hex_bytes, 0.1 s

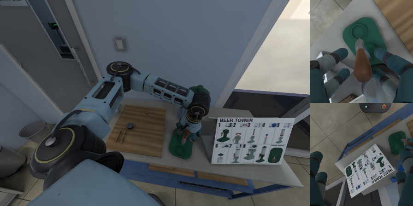R 349 93 23, 0 100 0, -75 0 66, 112, tips 19 -66 131, 19 66 131, -19 66 131, -19 -66 131. L 160 466 283, 2 100 9, -63 -6 78, 38, tips 19 27 131, 19 -28 131, -19 -26 131, -19 26 131. Base. Head 41 42. Camera 706, 0 68 74, 100 0 0

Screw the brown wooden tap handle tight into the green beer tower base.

80080080080080080000080080080080080080080080080080080080081F7FD7FB82383E773AAD80080080080080D801800800800800800800800800800800800
